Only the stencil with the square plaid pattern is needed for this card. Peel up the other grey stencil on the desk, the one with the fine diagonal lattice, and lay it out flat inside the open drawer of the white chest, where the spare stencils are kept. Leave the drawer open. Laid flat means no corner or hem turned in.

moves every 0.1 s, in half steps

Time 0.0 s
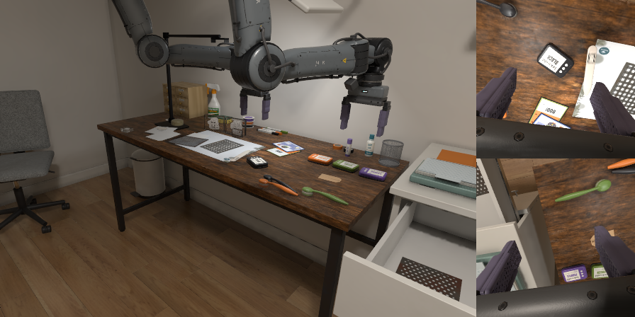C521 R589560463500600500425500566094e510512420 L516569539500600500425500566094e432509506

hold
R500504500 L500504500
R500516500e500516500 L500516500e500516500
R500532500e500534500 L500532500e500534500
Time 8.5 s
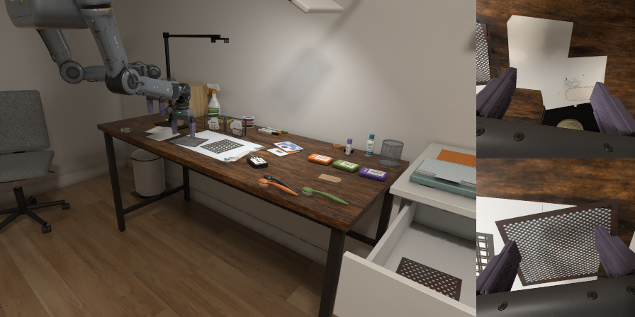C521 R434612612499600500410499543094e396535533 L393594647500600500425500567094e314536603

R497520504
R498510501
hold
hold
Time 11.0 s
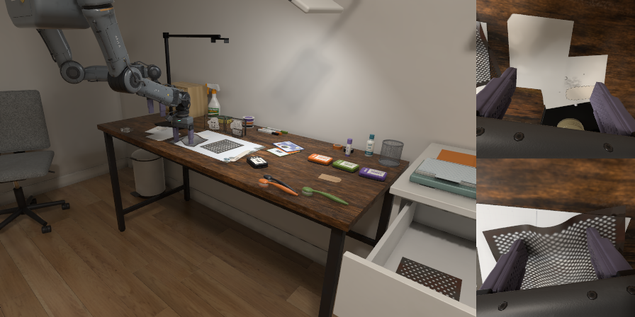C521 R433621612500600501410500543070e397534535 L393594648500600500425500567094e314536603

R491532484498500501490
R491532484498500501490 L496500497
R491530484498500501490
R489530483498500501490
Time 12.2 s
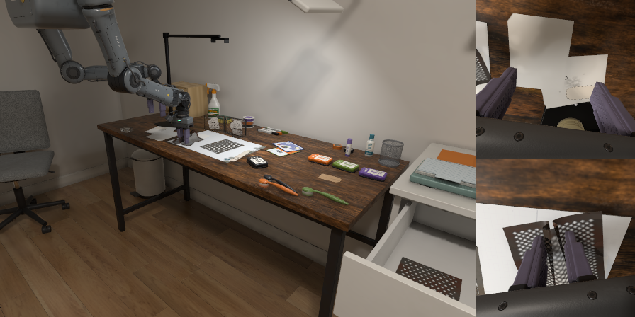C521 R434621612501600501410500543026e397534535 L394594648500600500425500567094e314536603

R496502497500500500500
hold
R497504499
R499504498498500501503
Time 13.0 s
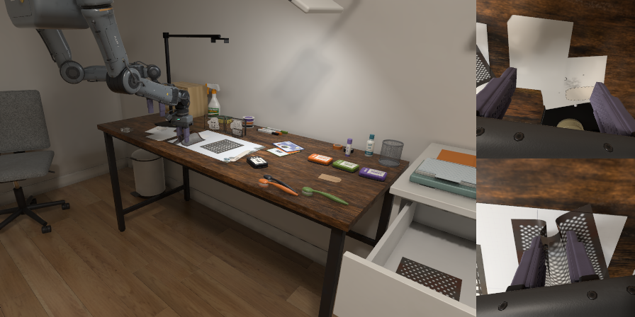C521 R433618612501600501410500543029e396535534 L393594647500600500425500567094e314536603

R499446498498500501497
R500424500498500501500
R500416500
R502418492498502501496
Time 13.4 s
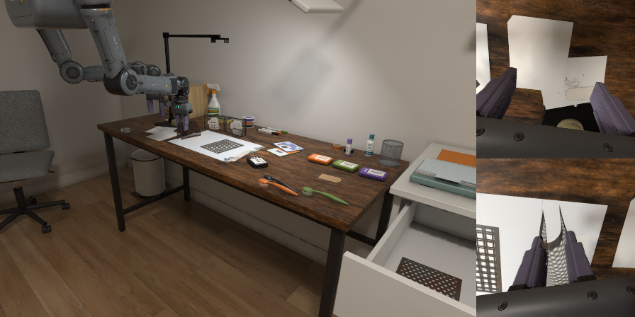C521 R433601612500600500410500543025e395536530 L393594647500600500425500567094e314536603

R510426476498508501500
R520440457498516501503
R528462439498526501500
R532480425500532500500
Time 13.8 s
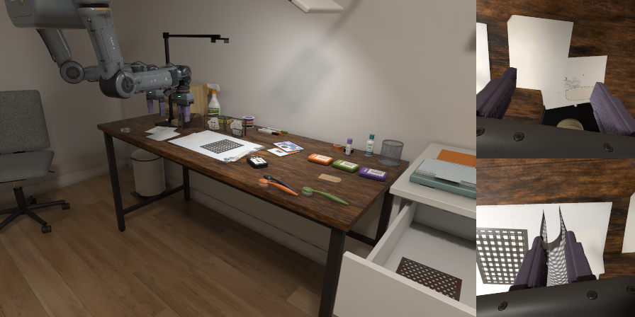C521 R438590601500600500417500556025e394537523 L393594647500600500425500567094e314536603

R536490416500536500500
R537492414498536501500
R540492414498536501500
R540492414499536498500
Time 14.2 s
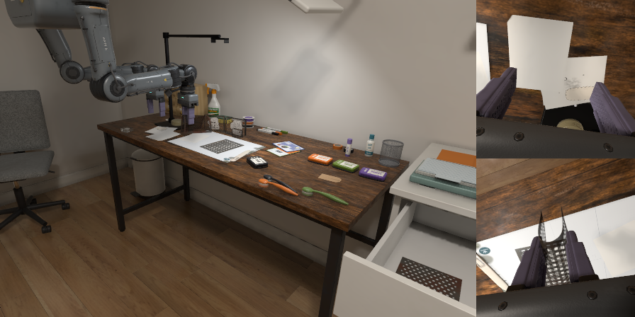C521 R446588582499600500436500577029e391538513 L393594647500600500425500567094e314536603

R537492414499534498497
R537492414500534500500
R538494415500536500500
R538494415498536501500
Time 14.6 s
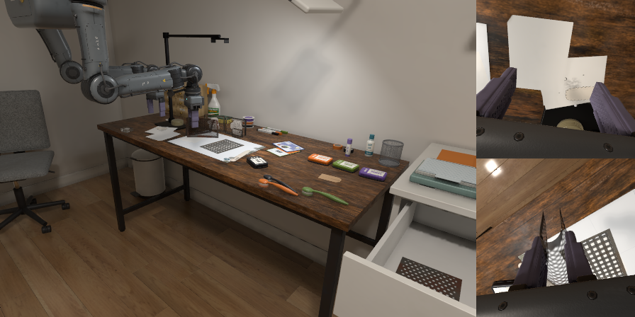C521 R454586563499600500459500591026e386538506 L393594647500600500425500567094e314536603

R539492413497536499500
R539492413499536498500
R538492415500534500500
R538492415498534501500
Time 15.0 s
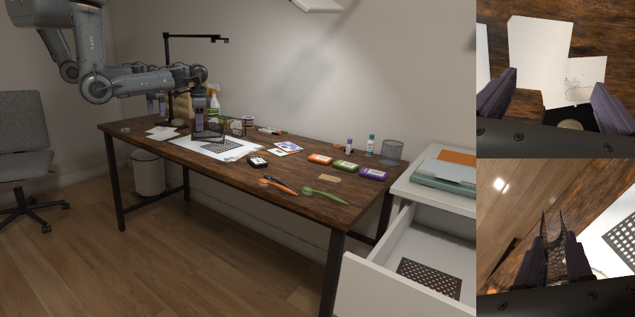C521 R462585546499600500482500598026e384538503 L393594647500600500425500567094e314536603

R540492414497536499500
R538492415499536498500
R535492422500532500500
R529494432500528500500
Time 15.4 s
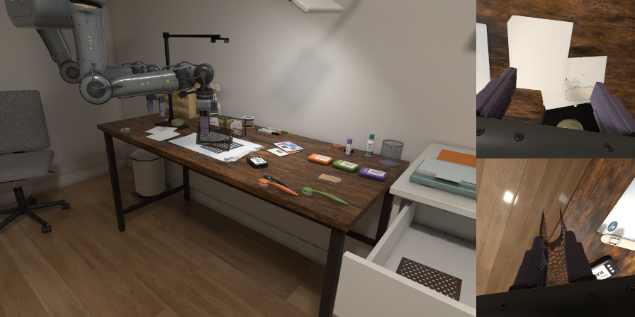C521 R471582526499600500511500599026e385538503 L393594647500600500425500567094e314536603

R521494452499520498500
R512498473497512499500
R505500488
hold
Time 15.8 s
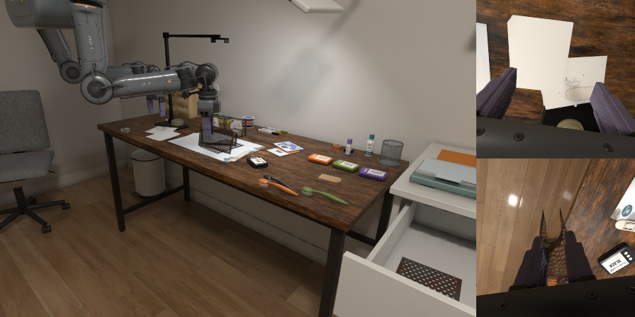C521 R473582520500600499519501598026e387538502 L393594647500600500425500567094e314536603

R500500500500500500500
hold
R501500502500500500497
R500500500500500500496
R500500500500500500509
hold
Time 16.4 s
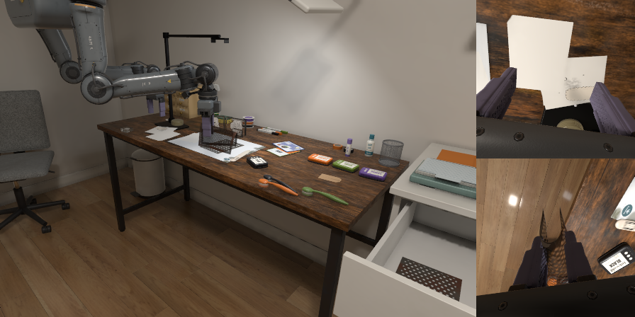C521 R473582520500600499519501598024e387538502 L393594647500600500425500567094e314536603

hold
hold
hold
hold
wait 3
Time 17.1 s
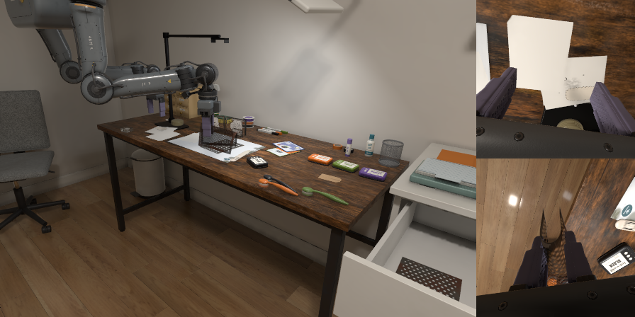C521 R473582520500600499519501598025e387538502 L393594647500600500425500567094e314536603

B500496500
B500490500
B499483500
B499477500
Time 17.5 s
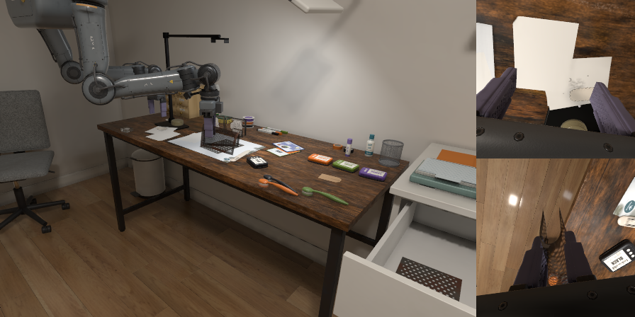C521 R476582518500600499519501598025e390538499 L396594645500600500425500567094e317536601

B499472500
B498467500
B498461501
B498456501
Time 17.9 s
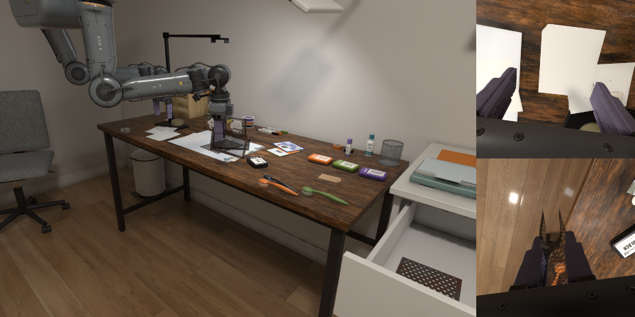C521 R486582507499600499519501598025e400538489 L406594635500600500425500567094e327536590

B498451500
B497447500
B497443500
B497439501
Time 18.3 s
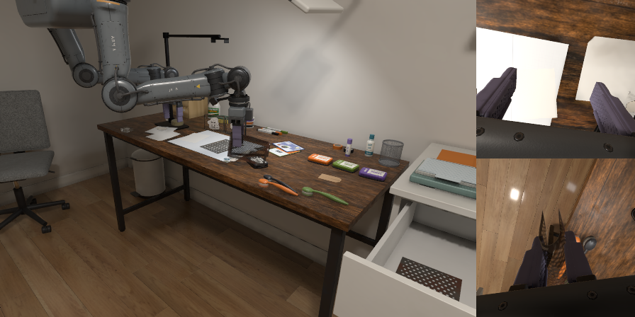C521 R503582491500600499519501598025e417538473 L423594618500600500425500567094e344536574

B497436501
B497434500
B497432500
B497430501
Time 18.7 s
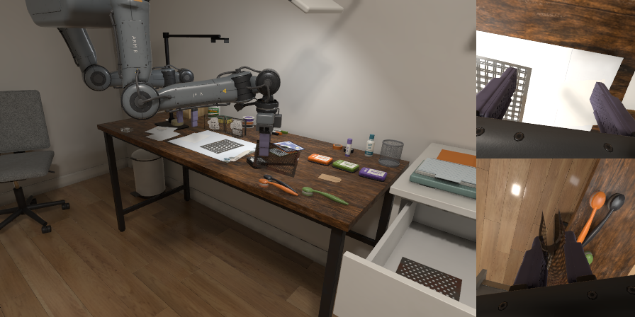C521 R524582471500600499519501598025e438538452 L443594598500600500425500566094e365536553

B497429501
B497428500
B496429500
B496429500
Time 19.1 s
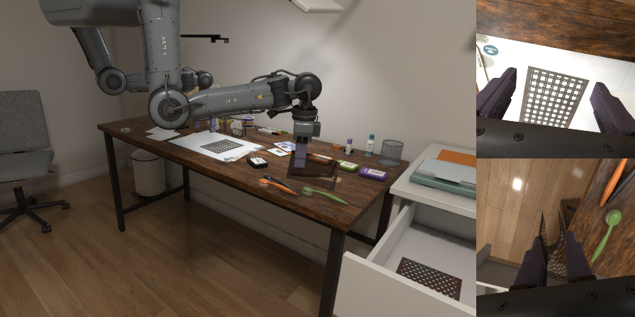C521 R547582449500600499519501598025e461538430 L466594575500600500425500566094e387536531

B497430501
B497431501
B497433501
B497436500
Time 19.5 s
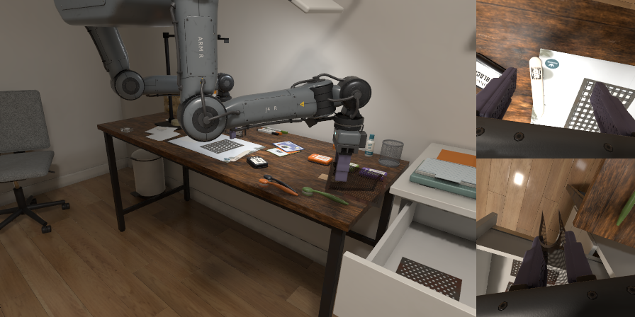C521 R569582427500600499519501598025e483538409 L488594554500600500425500566094e409536510

B497439500
B497443500
B498447500
B498451501
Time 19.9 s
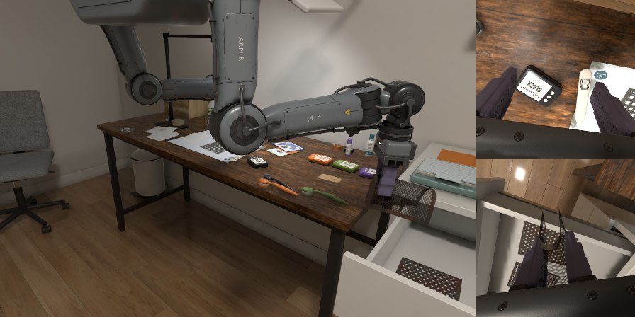C521 R588582409500600499519501598025e501538391 L507594536500600500425500566094e428536492

B498455501
B498460500
B498466500
B499472500
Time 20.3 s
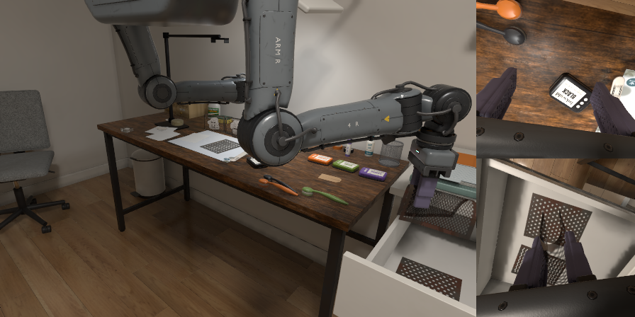C521 R601582397500600499518501598025e515538378 L520594523500600500425500566094e441536479

B499477500
B499483500
B499489500
hold
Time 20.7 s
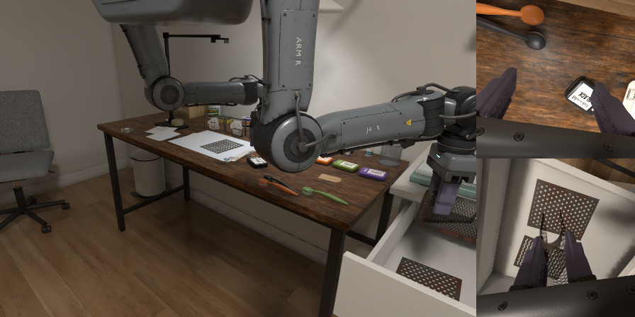C521 R607582391500600499518501598025e520538373 L525594518500600500425500566094e447536473

hold
hold
hold
hold
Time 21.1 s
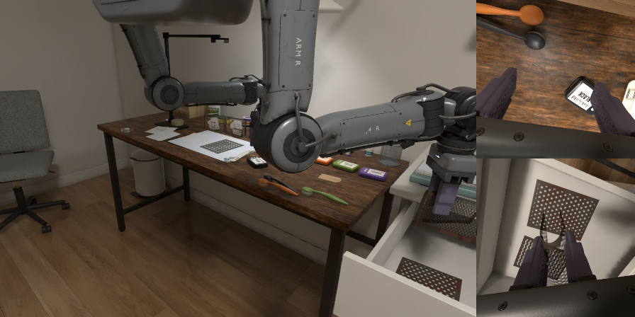C521 R606582392500600499518501598025e520538373 L525594518500600500425500566094e447536473

R501506502500504500500 L500500500
R500514504500510500500
R502528508500518500500
R503538510500526500500
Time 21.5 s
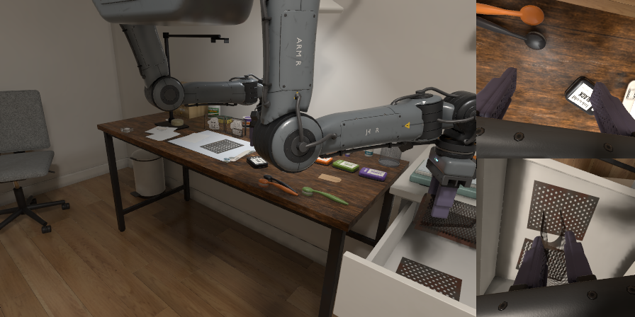C521 R607585392499600499526501597025e520538374 L525594518500600500425500566094e447536473

R503544510500532500500
R503546510500534500500
R504546511502534499500
R503544510501534497500
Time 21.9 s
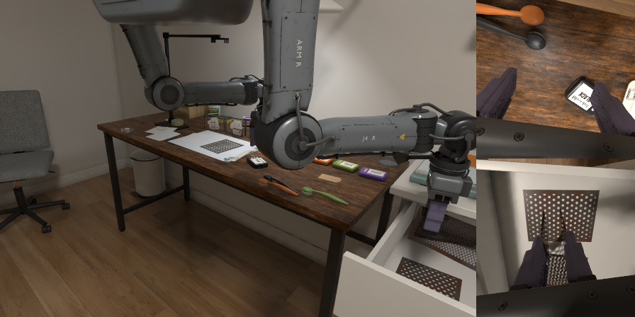C521 R608595395499600500549500587025e521538378 L525594518500600500425500566094e447536473

R503548510499528498500
R504554507500520500500
R504564507500510500500
R503574505
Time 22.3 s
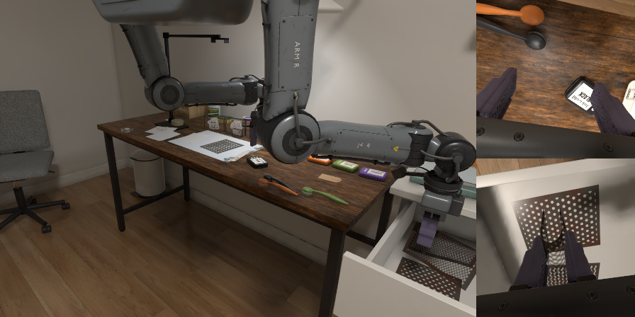C521 R609608396500600500563500578025e522538386 L525594518500600500425500566094e447536473

R499576503
R500568500500500500505
R500548500
R501528502501500497527
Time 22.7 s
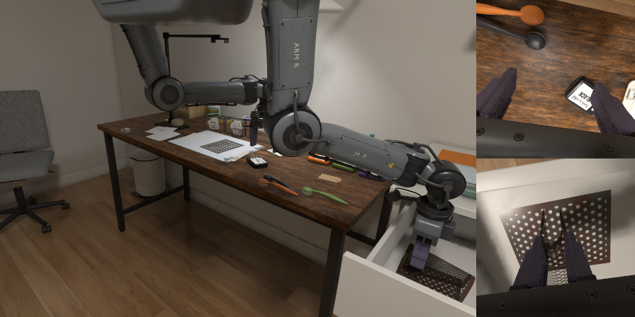C521 R608622397499600500563501578025e526537393 L525594518500600500425500566094e447536473

R500516500
R500508500500500500540
R502506499500500500533
R502506499500500500539
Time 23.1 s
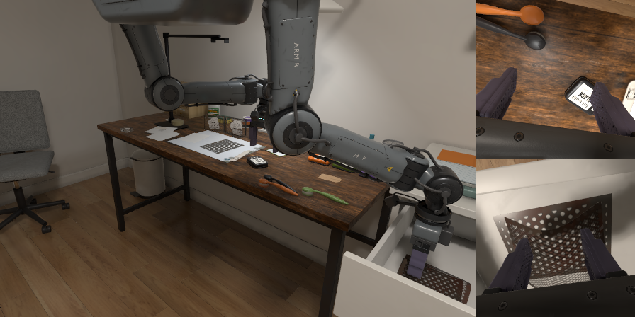C521 R609625397500600500563500578069e526537394 L525594518500600500425500566094e447536473

R498506501
R500506500
hold
hold
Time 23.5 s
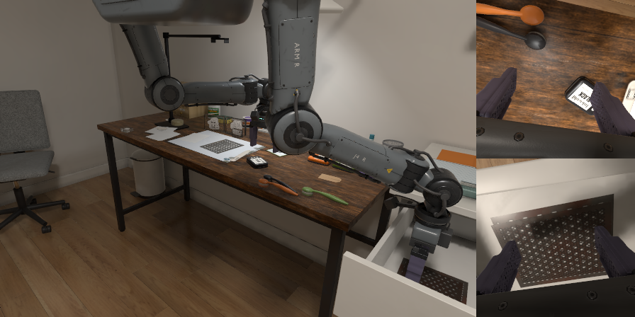C521 R609626397500600500563500578094e527537394 L525594518500600500425500566094e447536473

hold
hold
hold
R498500501
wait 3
R499490498
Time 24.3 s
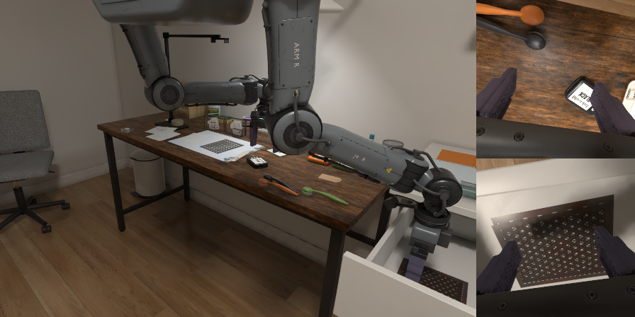C521 R608626397500600500563500578094e526537394 L525594518500600500425500566094e447536473

R499476498
R499454498
R499432498
R495418496
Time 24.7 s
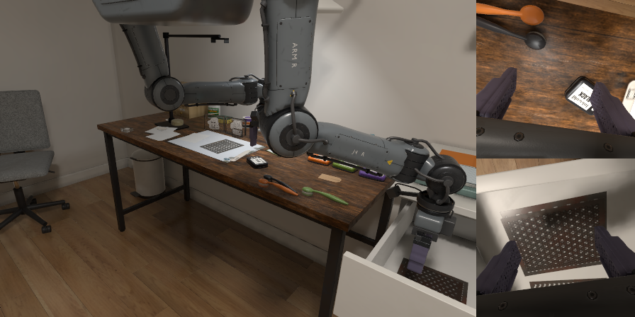C521 R608616397500600500563500578094e523538391 L525594518500600500425500566094e447536473

R494408494
R490406490
R488408486
R484418484
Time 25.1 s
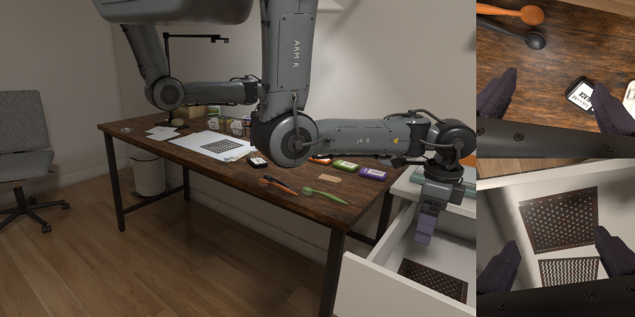C521 R606596395500600500563500578094e520538378 L525594518500600500425500566094e447536473

R484428484
R488450486
R492470490
R495488496
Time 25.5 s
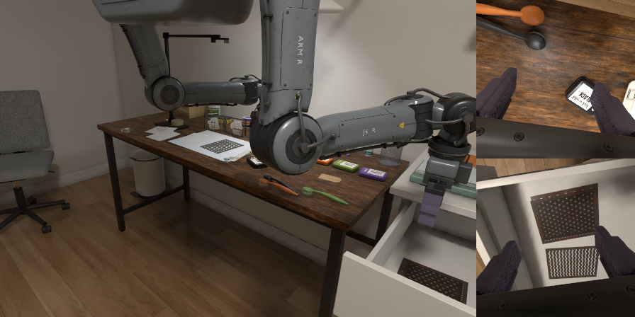C521 R603584392500600500563500578094e519537369 L525594518500600500425500566094e447536473

hold
R500500500
hold
hold
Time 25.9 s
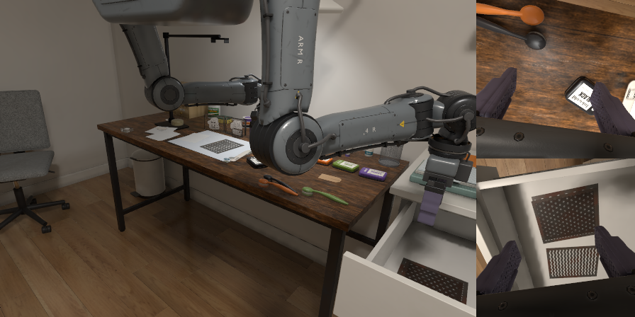C521 R603584392500600500563500578094e519537369 L525594518500600500425500566094e447536473

hold
hold
hold
hold
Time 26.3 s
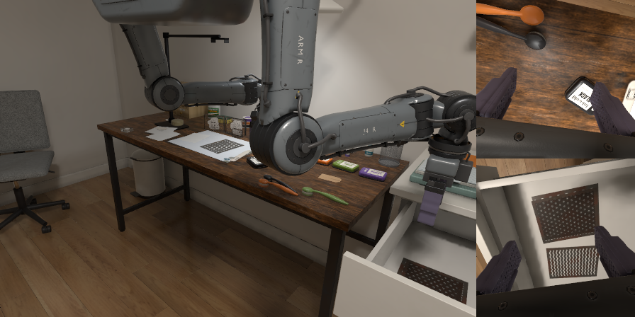C521 R603584392500600500563500578094e519537369 L525594518500600500425500566094e447536473

done
